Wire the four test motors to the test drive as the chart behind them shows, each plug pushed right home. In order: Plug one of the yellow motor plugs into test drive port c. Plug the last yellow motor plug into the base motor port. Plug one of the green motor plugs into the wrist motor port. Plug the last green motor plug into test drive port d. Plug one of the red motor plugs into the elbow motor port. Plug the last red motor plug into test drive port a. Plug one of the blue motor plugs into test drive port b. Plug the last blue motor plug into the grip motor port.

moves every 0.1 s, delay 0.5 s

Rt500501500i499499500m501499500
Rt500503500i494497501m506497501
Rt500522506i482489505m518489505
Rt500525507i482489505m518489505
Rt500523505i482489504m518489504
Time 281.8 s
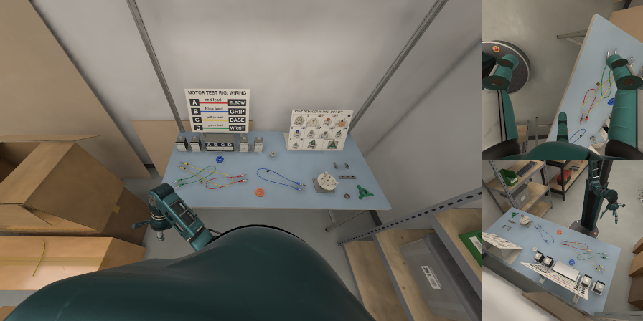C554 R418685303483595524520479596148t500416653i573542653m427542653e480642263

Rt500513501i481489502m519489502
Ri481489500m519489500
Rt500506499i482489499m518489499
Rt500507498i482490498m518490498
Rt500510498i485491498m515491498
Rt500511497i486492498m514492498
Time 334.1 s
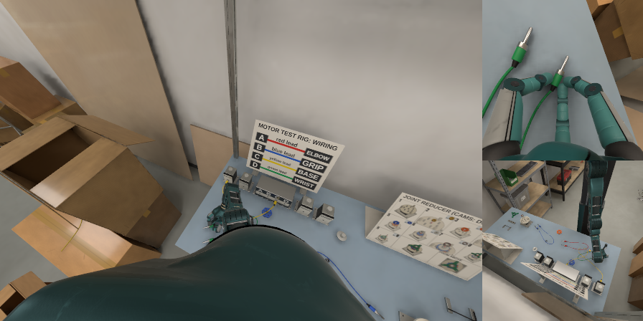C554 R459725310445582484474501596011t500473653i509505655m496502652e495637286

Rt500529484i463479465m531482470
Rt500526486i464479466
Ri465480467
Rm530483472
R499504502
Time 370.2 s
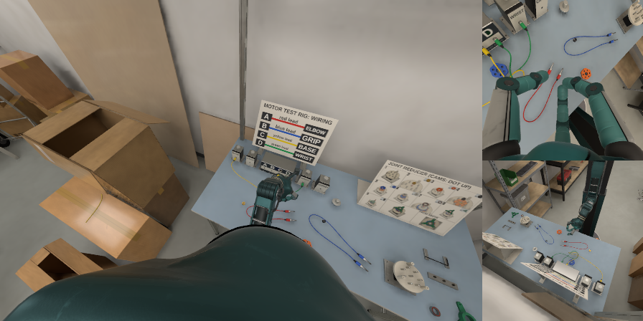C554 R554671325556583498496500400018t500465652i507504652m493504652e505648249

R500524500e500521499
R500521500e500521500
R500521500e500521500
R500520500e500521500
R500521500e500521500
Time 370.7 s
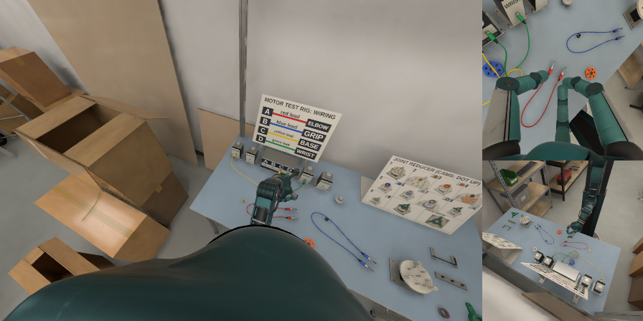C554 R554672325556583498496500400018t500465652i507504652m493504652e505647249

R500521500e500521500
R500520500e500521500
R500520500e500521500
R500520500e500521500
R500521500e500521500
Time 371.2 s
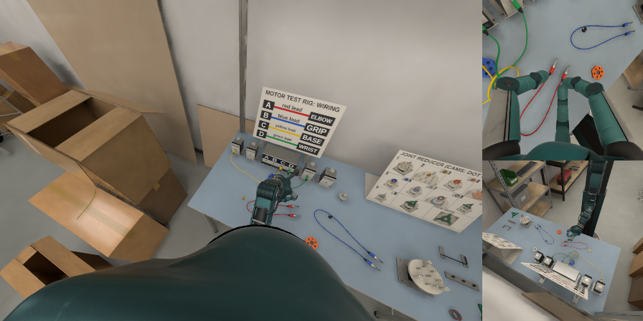C554 R554673325556583498496500400018t500465652i507504652m493504652e504647249

R500521500e500521500
R500521500e500521500
R500521500e500521500
R500518500e500521501
R500513500e501520502
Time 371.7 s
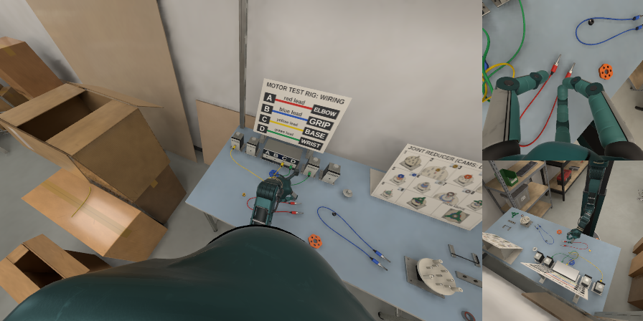C554 R554673325556583498496500400018t500465652i507504652m493504652e504647249

R500507500e501512502
hold
hold
hold
hold
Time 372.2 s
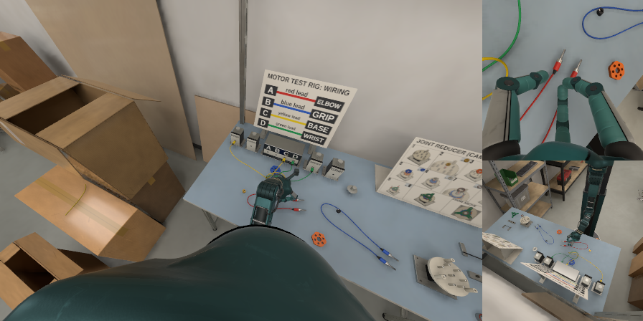C554 R554672325556583498496500400018t500465652i507504652m493504652e505647249

R508507499
R516514499500499500500
R519519499
R516519499500498500500
R512517499
R508514499
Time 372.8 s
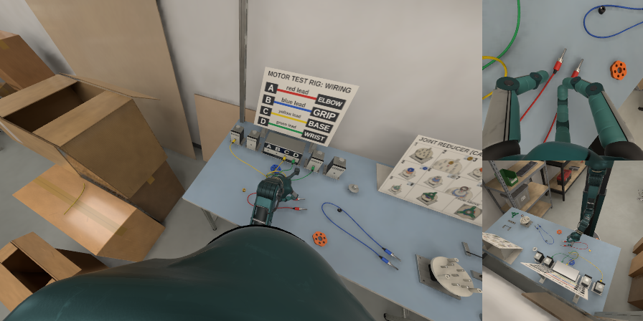C554 R554671325556583498496500400018t500465652i507504652m493504652e505648249

R504512500
R502510500
R501507500
hold
Rm501499499
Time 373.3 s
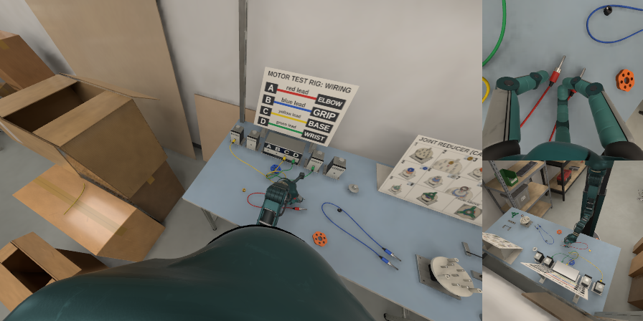C554 R562680324556583499498500400018t500465652i507504652m493504652e505648248

hold
Rt500503500i498499500m500500501
Rt500505500i496498500m502499501
R499501500t500505500
R499503500t500505500
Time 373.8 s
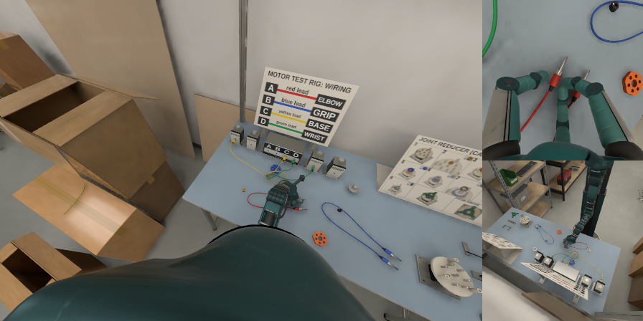C554 R563684324556583499498500400017t500465652i508504652m494503651e505648248

R500505501t500505500
R500506501t500505500
R500506500t500505500
Rt500505500
Rt500505498i490494494m504497497
Rt500515493i477487483m517490487
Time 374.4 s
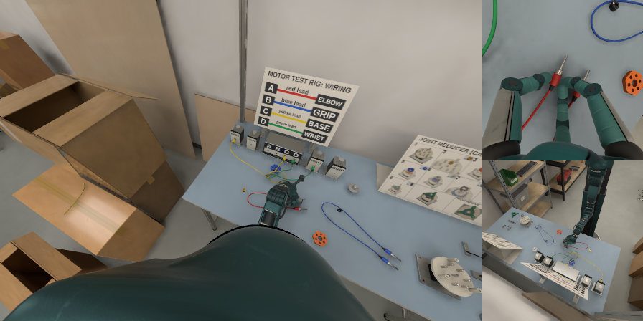C554 R563684324556583499498500400012t500471652i508505654m496502652e505648248

R500507499t500525487i466480471m528484475
R500506499t500527486i464479466m531482471
hold
Rt500524487
Ri465480467
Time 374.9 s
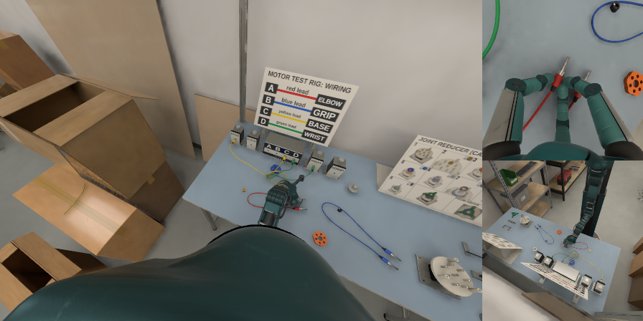C554 R563684325556583500498501400009t500475652i508505654m496502651e505648248

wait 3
R500504499
R500493499
R500481499
R499469502t500521489i467481471m529484475
R497466503t500516493i473485479m523487482
R495468507
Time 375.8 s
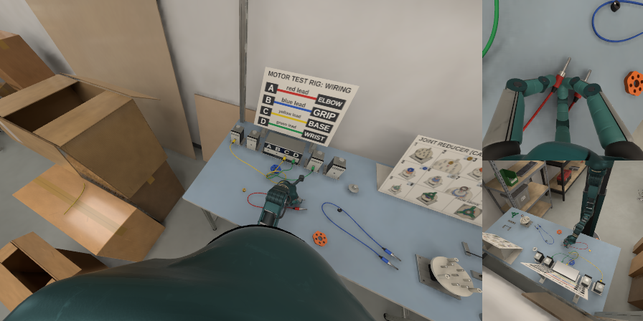C554 R563684325556583500498501400005t500479651i506504653m497502650e505648248

R494472509
R495483507t500516492
hold
hold
Rt500517492
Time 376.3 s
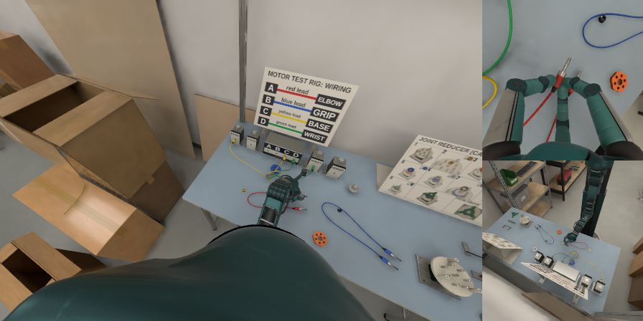C554 R562672325556583499498500400005t500479651i506504653m496502651e506648250

R499498501
R492489510500497500500
R483479520500493500500
R473476530499487500500
R467479537499483500500
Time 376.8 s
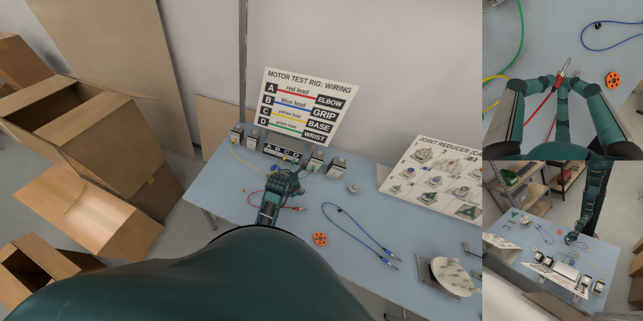C554 R560666327556583499498500400005t500478651i506504653m496502651e507647255

R463485542500479500500
R461492544500476501500t500519490i470482474m526485478
R461497544500474501500t500522488i467481470m529483474
R461500544500473501500t500524487i465480467m531482471
R461501544500472501500
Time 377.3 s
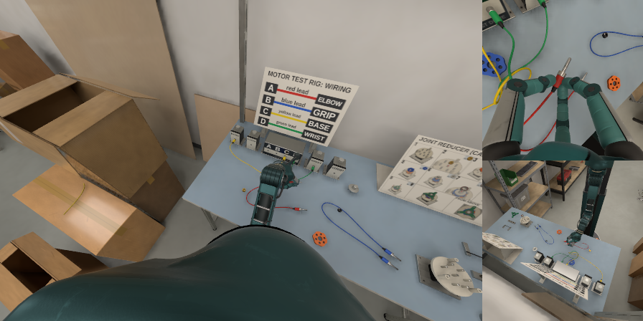C554 R552658337556583506511499401005t500479651i506504653m496502651e508646261

R461501545500472501500t500524487i465480467
R462502545500473502500
R463506545500474502500
R467516543500476501500
R473526538500478501500
